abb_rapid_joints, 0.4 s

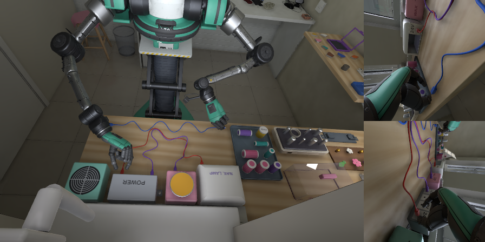R joints 61 41 -69 77 96 -25 -100, 665 -131 53, 77 4 -64, -5 100 -1, 13, tips 15 27 125, 15 67 125, 7 44 68, -10 41 61, -22 40 55. L joints 45 57 -72 124 1 -99 52, 427 293 36, -2 67 -75, -100 -3 0, 13, tips 15 -27 124, 15 -67 125, 6 -44 74, -10 -40 66, -21 -39 60. Torso joints 229. Base. Camera 934 36 730, -59 7 -80, 0 100 9
T_ROB_R: MoveAbsJ [61.1,41.3,-68.7,77.0,95.6,-24.6,-99.9], vmax, fine, tool0;
T_ROB_R: g_MoveTo 13.2;
T_ROB_R: Set_thumb [15.0,27.3,124.6];
T_ROB_R: Set_index [15.4,67.1,125.4];
T_ROB_R: Set_middle [6.8,43.9,68.1];
T_ROB_R: Set_ring [-10.4,41.0,60.5];
T_ROB_R: Set_little [-21.8,39.6,54.8];
T_ROB_L: MoveAbsJ [45.0,57.3,-72.2,123.6,0.9,-99.3,51.5], vmax, fine, tool0;
T_ROB_L: g_MoveTo 13.2;
T_ROB_L: Set_thumb [15.1,-26.9,124.2];
T_ROB_L: Set_index [15.2,-66.6,125.0];
T_ROB_L: Set_middle [6.3,-43.7,73.9];
T_ROB_L: Set_ring [-10.1,-40.5,66.2];
T_ROB_L: Set_little [-21.3,-39.4,59.6];
Set_torso [229.4];
Set_base [0.0,0.0,0.0];

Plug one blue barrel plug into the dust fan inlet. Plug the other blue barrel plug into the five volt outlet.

T_ROB_R: MoveAbsJ [56.1,47.2,-66.0,93.7,50.3,-24.7,-48.0], vmax, fine, tool0;
T_ROB_R: g_MoveTo 13.0;
T_ROB_R: Set_thumb [15.0,26.2,124.6];
T_ROB_R: Set_index [15.4,66.9,125.4];
T_ROB_R: Set_middle [6.6,42.6,73.1];
T_ROB_R: Set_ring [-10.4,40.0,65.5];
T_ROB_R: Set_little [-20.8,38.6,57.8];
T_ROB_L: g_MoveTo 12.8;
T_ROB_L: Set_thumb [15.1,-27.0,124.2];
T_ROB_L: Set_index [15.0,-66.2,124.9];
T_ROB_L: Set_middle [6.2,-43.3,73.7];
T_ROB_L: Set_little [-21.0,-39.5,59.6];
Set_base [-0.1,0.0,0.0];
